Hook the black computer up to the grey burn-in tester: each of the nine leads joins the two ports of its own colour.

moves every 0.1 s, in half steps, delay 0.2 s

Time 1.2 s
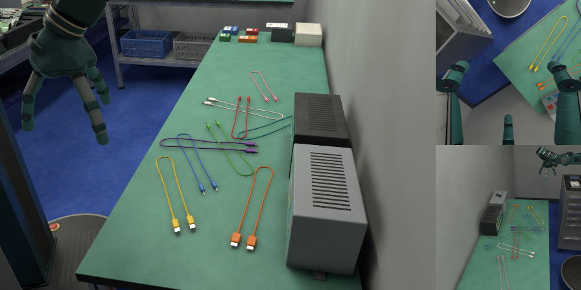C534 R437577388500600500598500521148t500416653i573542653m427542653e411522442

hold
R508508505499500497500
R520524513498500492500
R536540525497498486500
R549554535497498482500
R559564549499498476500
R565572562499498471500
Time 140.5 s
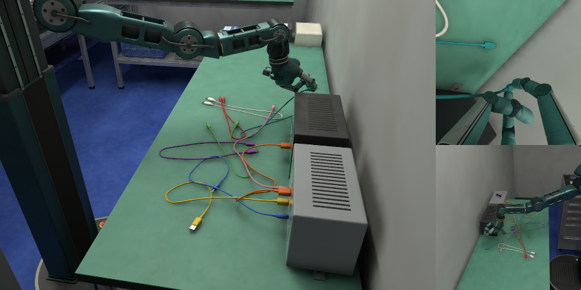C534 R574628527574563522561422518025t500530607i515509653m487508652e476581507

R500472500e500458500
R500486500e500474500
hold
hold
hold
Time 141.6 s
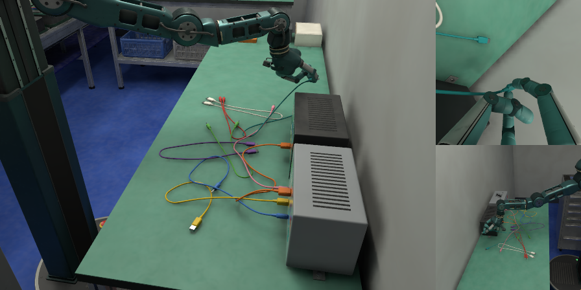C534 R573621526575562522560422517025t500530607i515509653m487508652e475575505

R469474403499496502500i499499499m499500501
R463480389499494502500i498499498m499501501
R462484384500494500500i496498498
R462490384501494498500i496498498
R461494386500494496500i499500500
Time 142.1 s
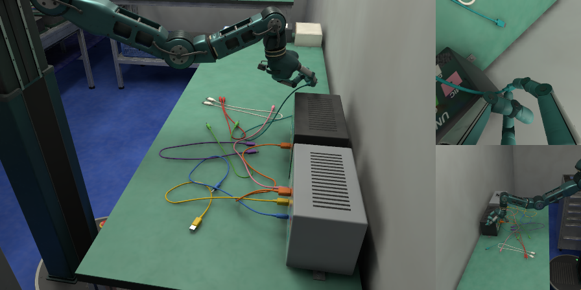C534 R565615502574563525560422520025t500530607i514508652m486508653e470587490

R462496388499494494500i501501501
R477498431
R492500479
hold
R502500504498500499500
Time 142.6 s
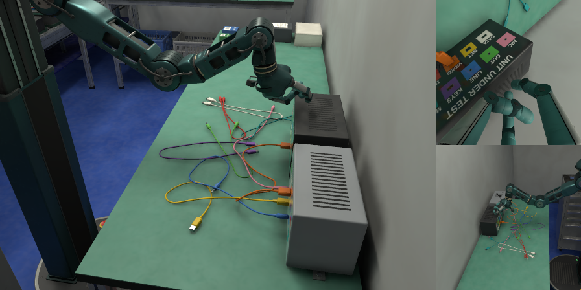C534 R556614477574561528556421523024t500530607i513507652m486508653e465593478

hold
R500500500
R499500497i512507500m489506499
hold
Rm491505500
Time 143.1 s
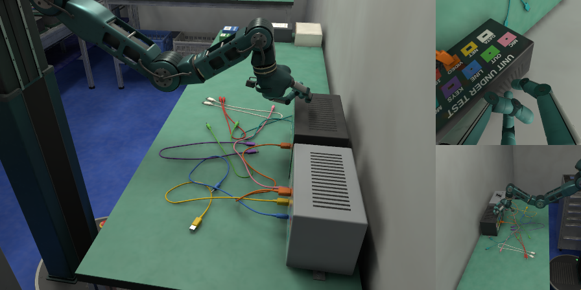C534 R557614478575561528556420523025t500530607i513508652m485508653e465593478

hold
hold
hold
hold
hold
hold
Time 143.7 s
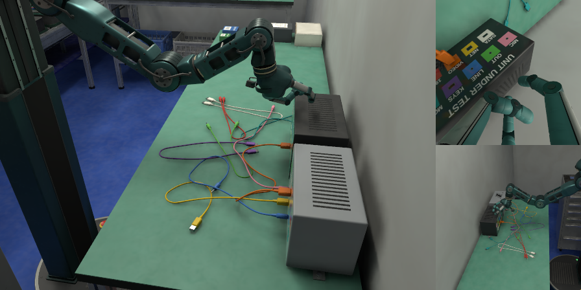C534 R557614477575561528556421523041t500530607i525514652m475514653e465593478

hold
R488492504499500490500
R478484512499502483500
R481480533501514484500
R494478558503528488500
R515488578507548497500
R532498589510564504500
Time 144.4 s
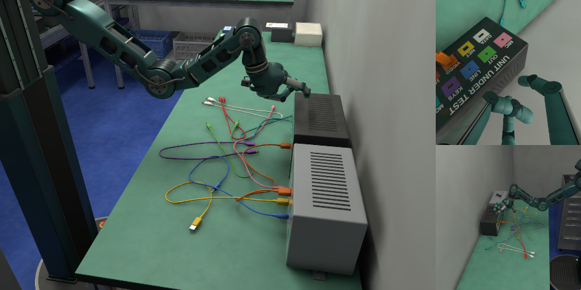C534 R554610482582553522549415519041t500530607i525514652m475514653e460601484

R540502591510570511500
R538504586510568518500
R532504570506556520500
R525506554504542517500
R518510542503530511500
